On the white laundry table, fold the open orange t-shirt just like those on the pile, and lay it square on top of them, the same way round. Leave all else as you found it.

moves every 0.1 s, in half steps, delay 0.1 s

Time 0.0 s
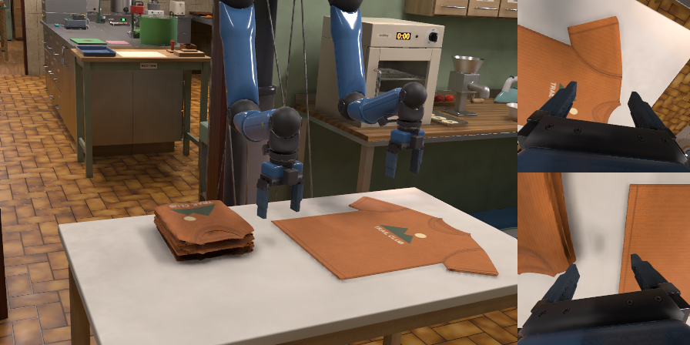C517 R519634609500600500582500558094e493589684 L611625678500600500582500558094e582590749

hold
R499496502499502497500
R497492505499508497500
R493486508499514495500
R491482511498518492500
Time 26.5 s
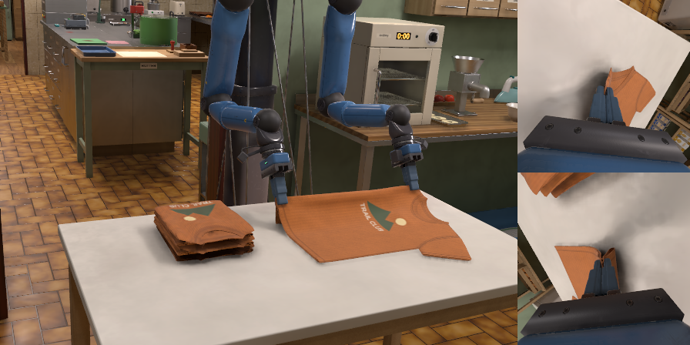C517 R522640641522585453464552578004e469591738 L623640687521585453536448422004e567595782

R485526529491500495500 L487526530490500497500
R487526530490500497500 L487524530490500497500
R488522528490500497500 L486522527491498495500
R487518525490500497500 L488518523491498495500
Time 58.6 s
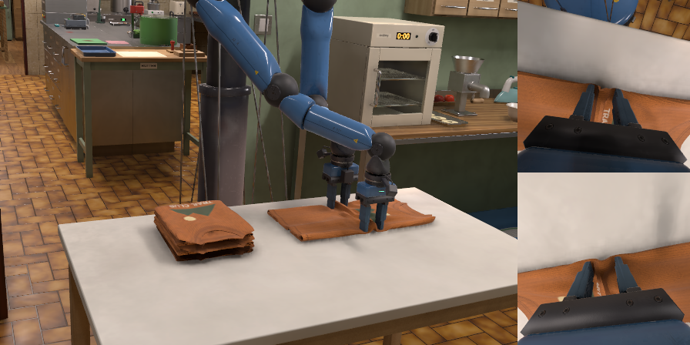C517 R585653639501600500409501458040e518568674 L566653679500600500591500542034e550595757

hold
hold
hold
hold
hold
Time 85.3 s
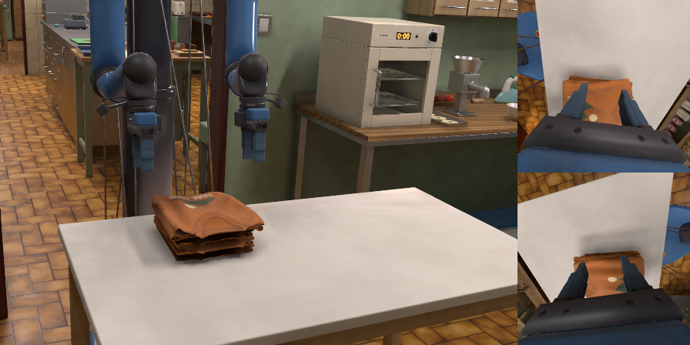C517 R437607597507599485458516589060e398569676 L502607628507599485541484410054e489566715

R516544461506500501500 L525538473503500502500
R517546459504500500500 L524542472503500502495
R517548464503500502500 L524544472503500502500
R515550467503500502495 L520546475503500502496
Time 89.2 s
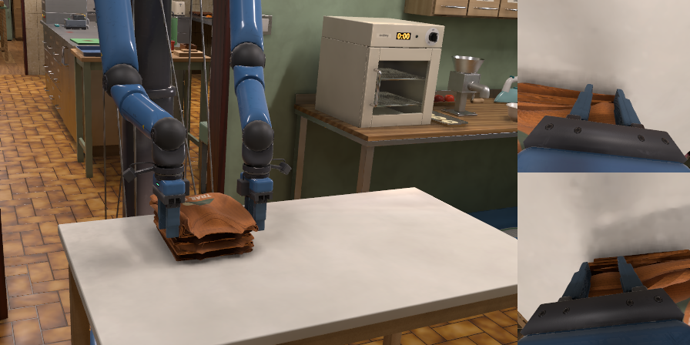C517 R454639581502600496458505591050e413564651 L504644608502600495542495409040e494549682

R484500493 L518498509
R476498490 L525496513
R472494488500500500504 L528492512500500500504
R478484487498500499500 L524480507498500499500
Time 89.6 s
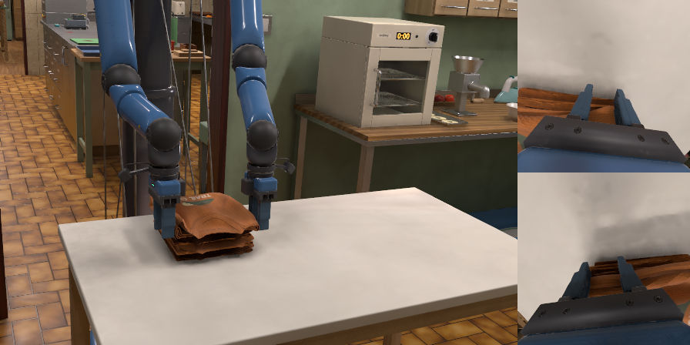C517 R451638579502600496458505591050e412565651 L508643610502600495542495409040e495551684

R487472487497500498509 L520466502497500498509
R490456489496500500500 L515448498497500498500
R494440490496500500508 L512436496497500498506
R499438490497500498500 L510434492495500497500
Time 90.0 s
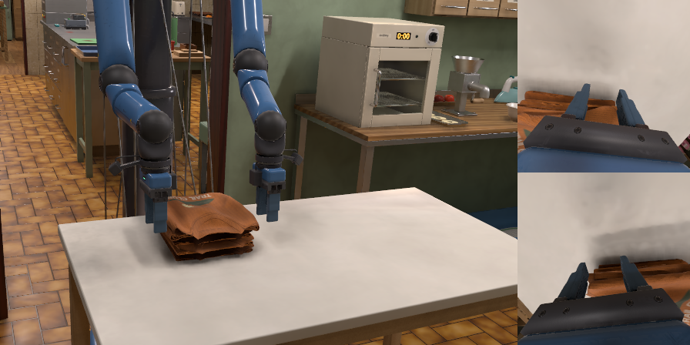C517 R447632576503600494458507590059e410565652 L512636610503600493542493409049e496554689

R502444492495500497505 L507440488493500496505
R506448490492500498500 L507444484493500496500
R509450489492500498504 L506446482493500496506
R510450487493500496500 L505446480492500498500
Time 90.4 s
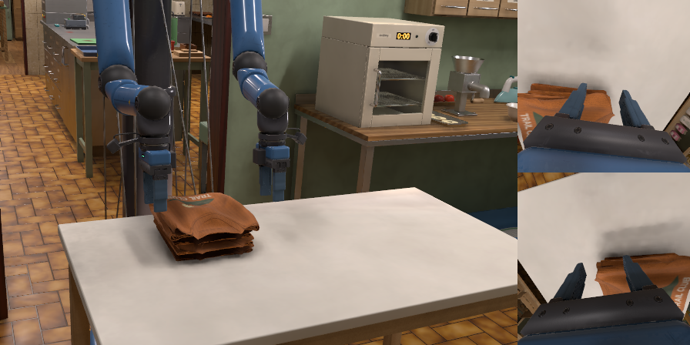C517 R447619574505599489458512590068e410565653 L514622608506599488541487410060e495556692

R511450486491500495505 L506446478492500498506
R513450482490500497500 L505444475493500496500
R516450481492500498504 L504446474493500496506
R517450480493500496500 L501446470491500495500
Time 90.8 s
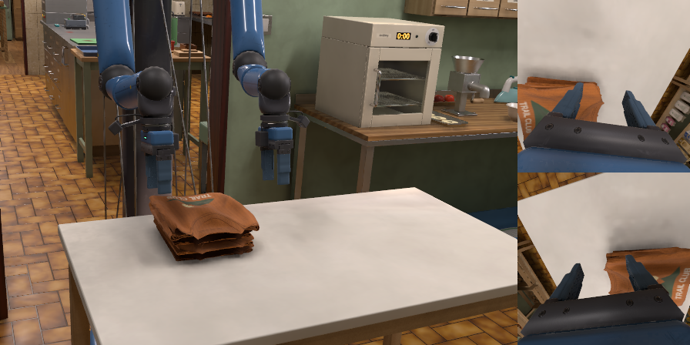C517 R450608571508598482459519589077e410565652 L515610603508598482541481411072e495556691

R518450478493500496505 L501446468491500495505
R521450477491500495500 L500448465492500498500
R521450477490500497504 L498448464492500498506
R521452477492500498500 L496448463493500496500
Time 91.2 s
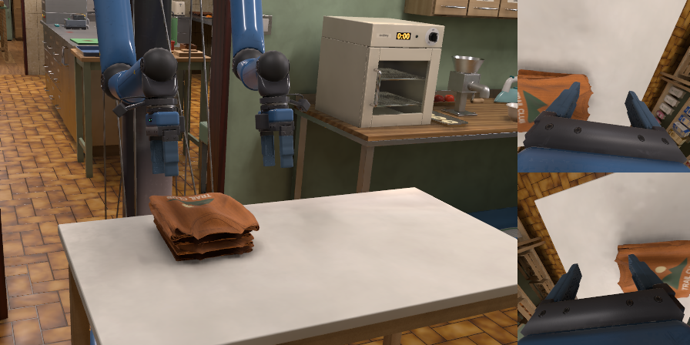C517 R454597566511597477459526588086e412564648 L516598596511597476540474412083e495553687

R522456478493500496503 L498454464493500496503
R521462480493500496500 L496460467492500498500
R519470483495500497500 L494466471494500499500
R514476488497500498500 L496476479497500498500
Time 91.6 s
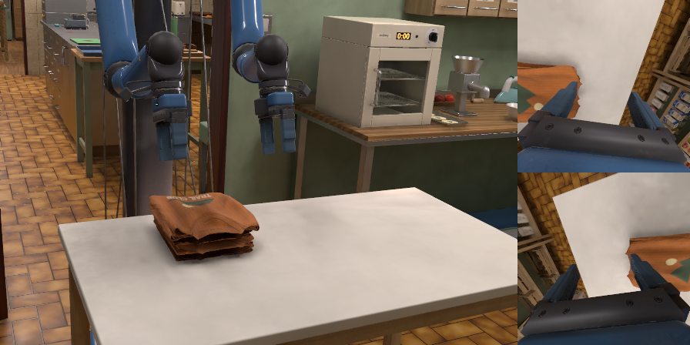C517 R459588561513595471460532586093e416562644 L515588588514595471540468414092e495549682

R510484492 L498482485497500498500
R505490496498500499500
hold
L500500500
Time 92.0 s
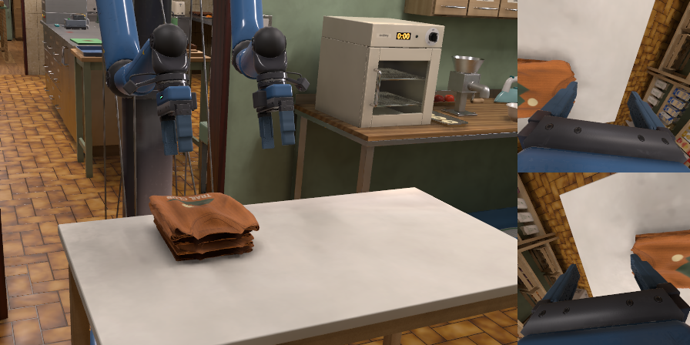C517 R461584559514594469460534585093e417560641 L514584584515594469539466415092e495547679

hold
L500498500
hold
hold
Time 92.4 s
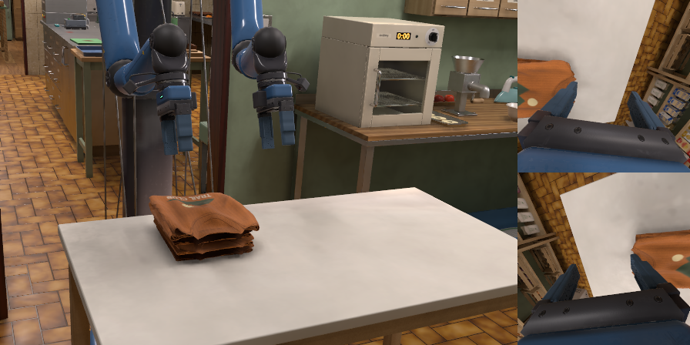C517 R461584559515594469460534585093e417560642 L514584584515594469539465415092e495547679

hold
R500500500
hold
hold
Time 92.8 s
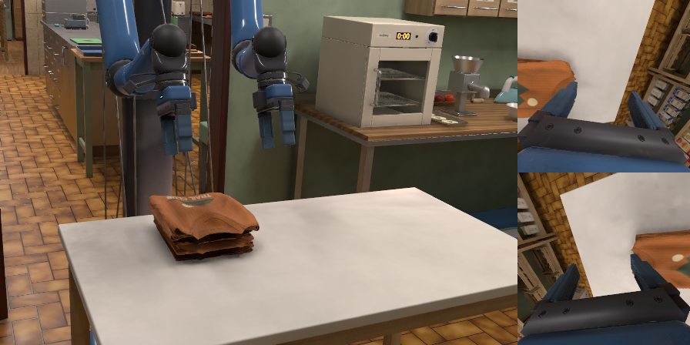C517 R461584559515594469460534585093e417560642 L514584584515594469539465415092e495547679

done
